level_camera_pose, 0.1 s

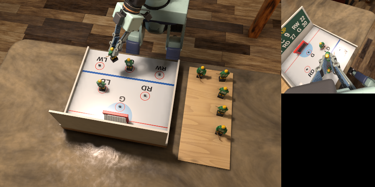R -125 797 594, -41 86 -30, -60 0 80, 13. Camera 992, -2 90 45, 100 3 0
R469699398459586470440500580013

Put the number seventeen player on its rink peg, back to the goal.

R460700401452586481462499592000
